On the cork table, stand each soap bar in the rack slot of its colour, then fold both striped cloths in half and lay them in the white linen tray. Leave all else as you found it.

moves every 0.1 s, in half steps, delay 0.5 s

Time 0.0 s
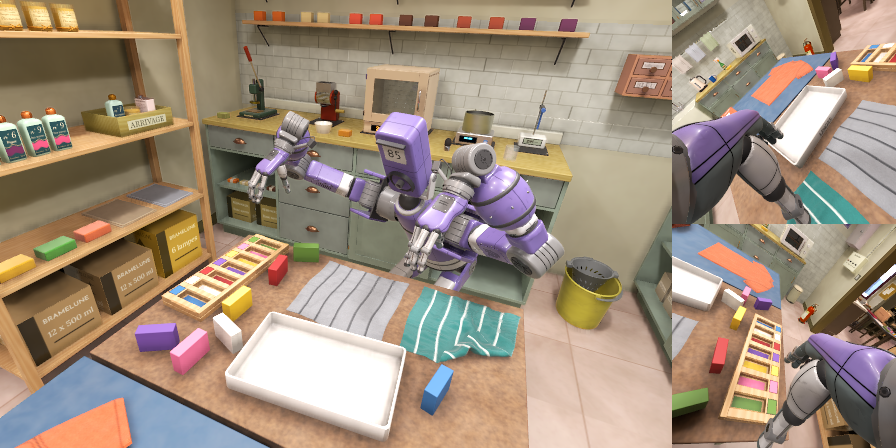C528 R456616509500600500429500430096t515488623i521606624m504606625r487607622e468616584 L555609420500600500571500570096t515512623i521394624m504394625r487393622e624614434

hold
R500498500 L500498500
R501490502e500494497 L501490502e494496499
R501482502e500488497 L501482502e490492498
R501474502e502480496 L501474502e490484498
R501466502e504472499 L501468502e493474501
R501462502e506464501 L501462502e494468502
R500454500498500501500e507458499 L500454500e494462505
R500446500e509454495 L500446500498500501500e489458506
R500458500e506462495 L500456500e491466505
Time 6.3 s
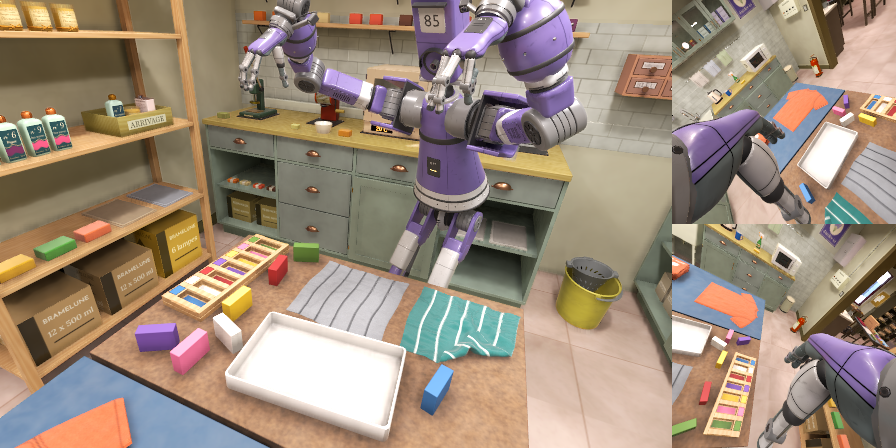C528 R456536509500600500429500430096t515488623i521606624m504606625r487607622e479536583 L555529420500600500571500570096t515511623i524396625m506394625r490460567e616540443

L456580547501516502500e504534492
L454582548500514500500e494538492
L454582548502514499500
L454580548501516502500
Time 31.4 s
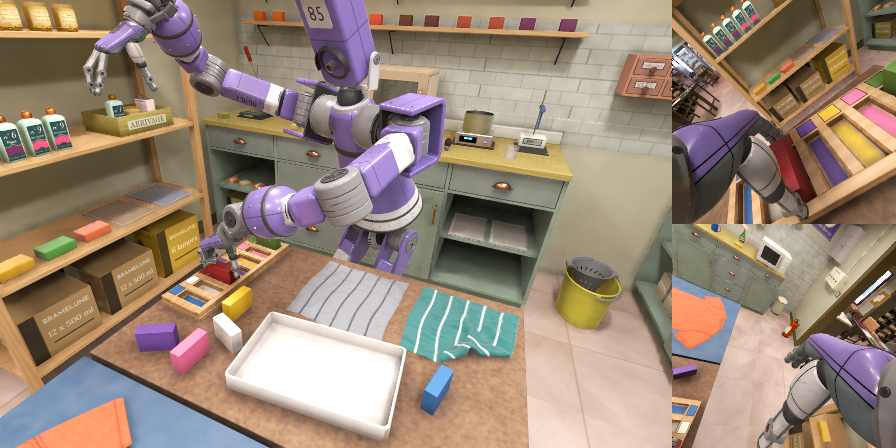C528 R383536469500600500428500431096t515488623i521606624m504606625r487607622e407536543 L428650458500600500588500453089t515505625i524401626m507402625r490460563e507573410

L532460479500492500500
L558472463500482500500
L577486449500476500500e585490461
L590496439500474500500
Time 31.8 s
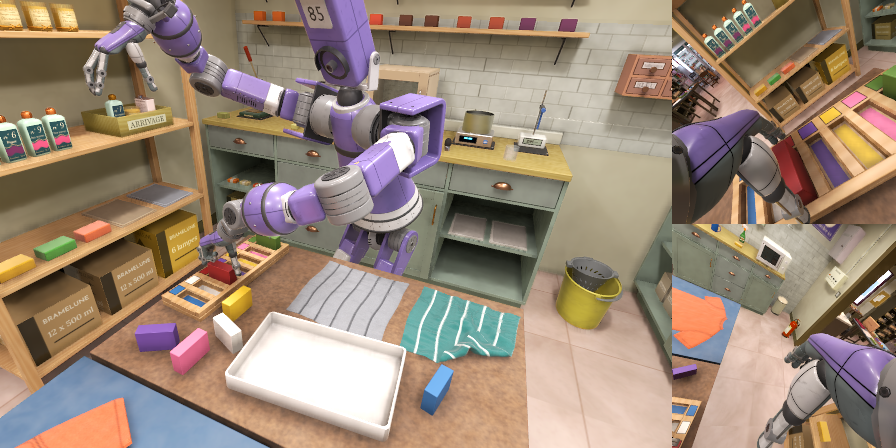C528 R383536469500600500428500431096t515488623i521606624m504606625r487607622e407536543 L428647458500600500588500453096t515510624i524397625m507396625r490460566e508572410

L595500437500472500500
L594502438500472497500
L594502438500472497500
L595502437500470500500e615494498
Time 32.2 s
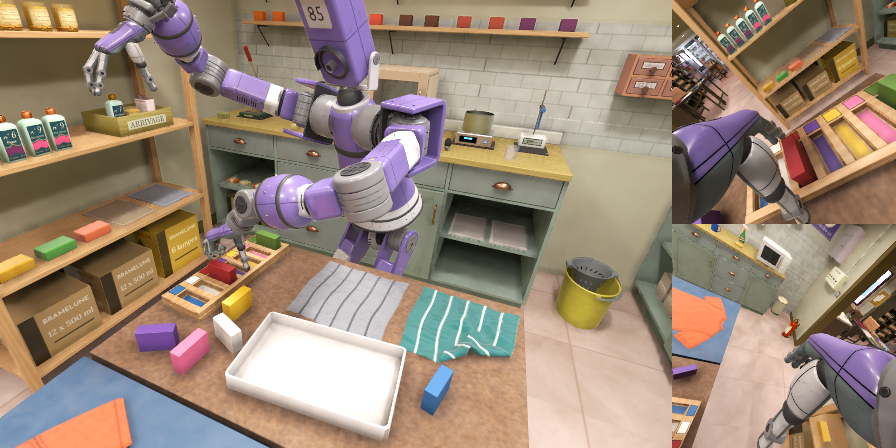C528 R383536469500600500428500431096t515488623i521606624m504606625r487607622e407536543 L439640451499600500593500464096t515510624i524396625m507396625r490460566e521567403

L595500437500470500500
L593500436499472498500
L595502437500472497500
L594500438502472499500
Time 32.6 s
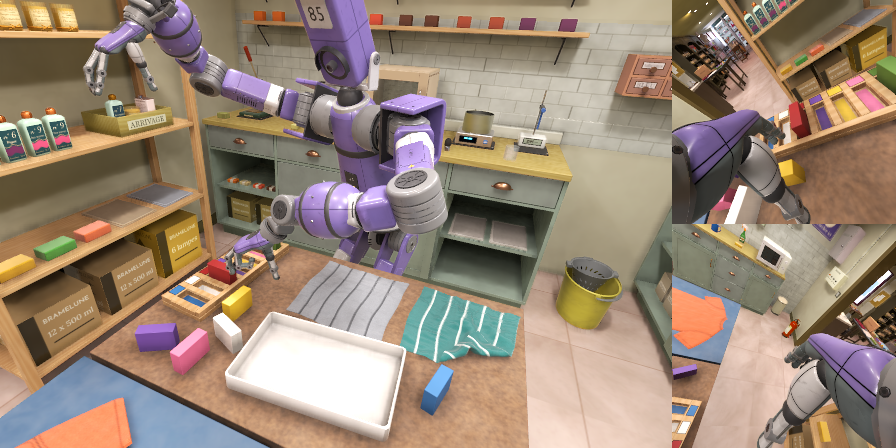C528 R383536469500600500428500431096t515488623i521606624m504606625r487607622e407536543 L460640437500600500599500485096t515510624i524396625m507396625r490460566e546568398

L593500436500472500500
L594502435499470498500
L594502438499470498500
L594502438500472500500
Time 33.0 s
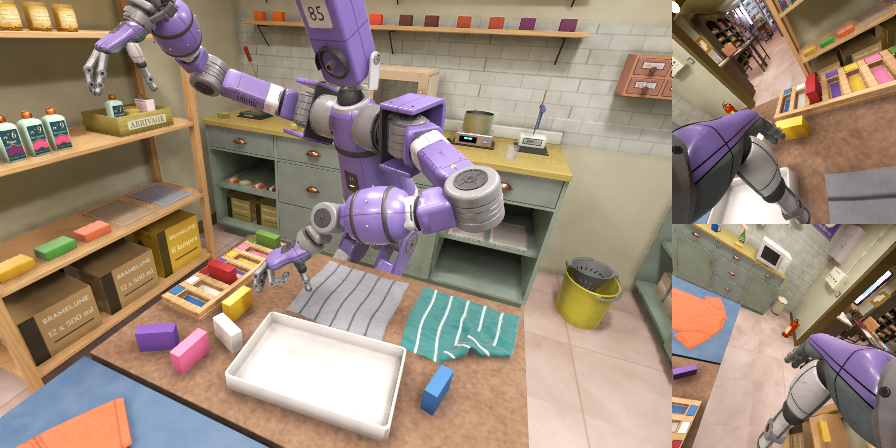C528 R383536469500600500428500431096t515488623i521606624m504606625r487607622e407536543 L478640425499600499600501504096t515510624i524396625m507396625r490460566e566567400

L596504434500472500500
L594508435500470500500
L593508436500470500500e553490555
L594508438500472497500e546494553
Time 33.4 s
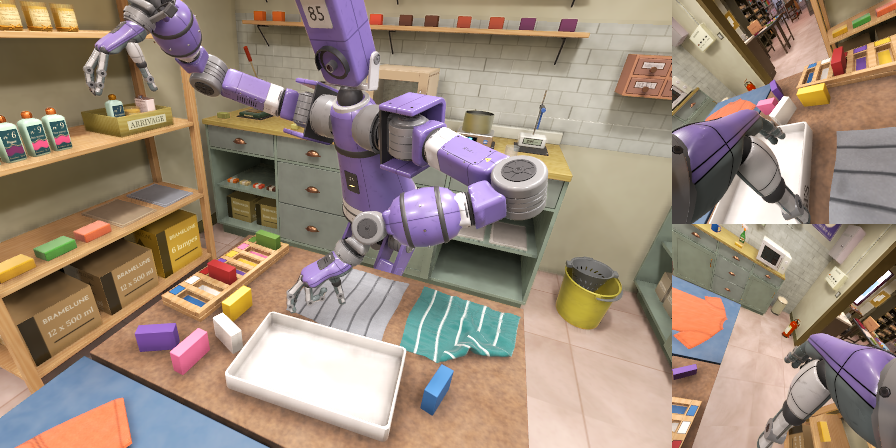C528 R383536469500600500428500431096t515488623i521606624m504606625r487607622e407536543 L501640410500600500596500528096t515510624i524396625m507396625r490460566e594563412

L594506435499472498500
L593508436500472500500
L597510435500470500500
L591506438500472500500
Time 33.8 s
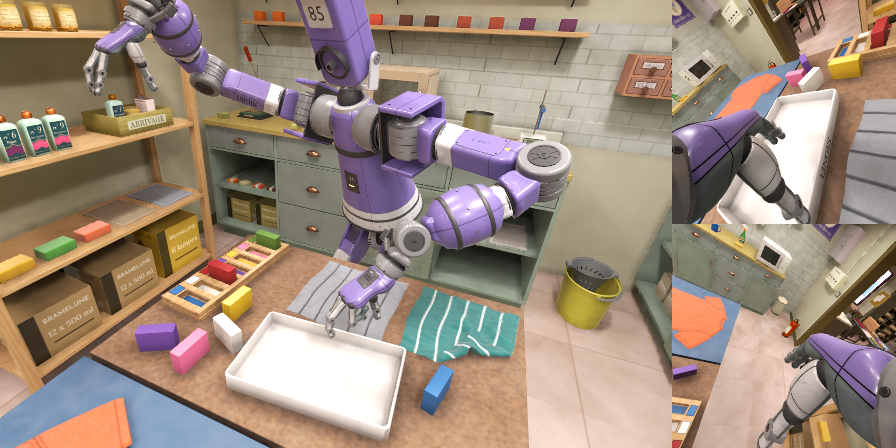C528 R383536469500600500428500431096t515488623i521606624m504606625r487607622e407536543 L519641398499600500589501546096t515510624i524396625m507396625r490460566e605560422

L588504440500472500500e511496520
L570504453499478498500e509496514
L545502470499486498500e504498507
L523502484
